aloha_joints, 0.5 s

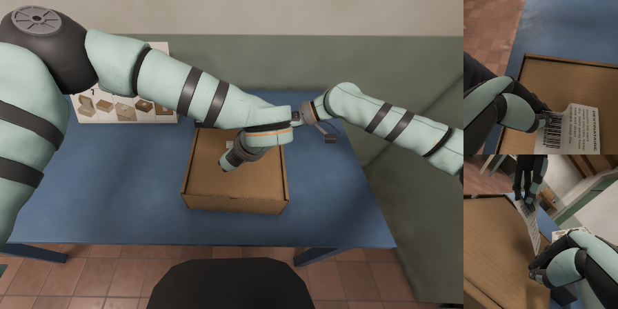R joints 56 59 -54 96 133 -58 -42, 484 -128 155, 3 29 -96, 10 95 29, 0, tips 12 35 104, 18 42 105, 3 41 105. L joints 109 22 -94 104 -122 104 28, 405 -21 187, 62 -18 -77, 47 -70 54, 0, tips 12 -35 104, 17 -41 105, 3 -43 105. Torso joints 274. Base. Head -2 49. Camera 119 -4 592, 58 -2 -81, -3 -100 0
[1.897, 0.383, -1.634, 1.822, -2.136, 1.819, 0.489, 0.00, 0.012, -0.035, 0.104, 0.017, -0.041, 0.105, 0.003, -0.043, 0.105, 0.974, 1.038, -0.940, 1.671, 2.327, -1.008, -0.733, 0.00, 0.012, 0.035, 0.104, 0.018, 0.042, 0.105, 0.003, 0.041, 0.105, 0.274, 0.000, 0.000, 0.000, -0.029, 0.851]

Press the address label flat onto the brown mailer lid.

[1.854, 0.450, -1.643, 1.888, -2.176, 1.746, 0.476, 0.00, 0.019, -0.047, 0.099, 0.017, -0.033, 0.102, 0.004, -0.038, 0.102, 0.974, 1.038, -0.941, 1.671, 2.326, -1.007, -0.732, 0.00, 0.013, 0.037, 0.103, 0.017, 0.040, 0.104, 0.003, 0.040, 0.104, 0.274, 0.000, 0.000, 0.000, -0.028, 0.849]
